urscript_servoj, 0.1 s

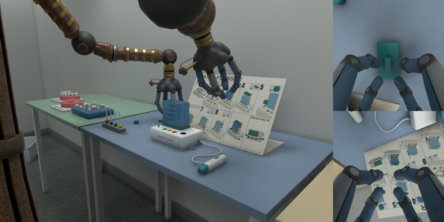R joints 91 49 -114 126 21 -80 19, 583 -354 233, 48 -11 -87, 83 40 40, 38, tips 0 -29 179, 29 0 179, 0 29 179, -29 0 179. L joints 13 36 -52 61 27 -86 -84, 730 84 61, 0 0 -100, 42 91 0, 42, tips 0 31 179, 31 0 179, 0 -31 179, -31 0 179. Torso joints 584. Base. Camera -166 -859 365, 66 71 -23, 73 -68 -1
servoj([1.5872, 0.8605, -1.9919, 2.1970, 0.3579, -1.3974, 0.3350]) # right
rq_move(205) # right
set_thumb([0.000, -0.029, 0.179]) # right
set_index([0.029, 0.000, 0.179]) # right
set_middle([0.000, 0.029, 0.179]) # right
set_ring([-0.029, 0.000, 0.179]) # right
servoj([0.2279, 0.6292, -0.9003, 1.0586, 0.4799, -1.4946, -1.4722]) # left
rq_move(200) # left
set_thumb([0.000, 0.031, 0.179]) # left
set_index([0.031, 0.000, 0.179]) # left
set_middle([0.000, -0.031, 0.179]) # left
set_ring([-0.031, 0.000, 0.179]) # left
set_torso([0.584])
set_base([0.000, 0.000, 0.0000])

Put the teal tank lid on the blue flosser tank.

servoj([1.5862, 0.8604, -1.9908, 2.1955, 0.3588, -1.3971, 0.3345]) # right
set_thumb([0.000, -0.028, 0.179]) # right
servoj([0.2259, 0.6283, -0.8998, 1.0543, 0.4791, -1.4892, -1.4708]) # left
rq_move(199) # left
set_thumb([0.000, 0.032, 0.179]) # left
set_base([0.000, 0.000, 0.0002])
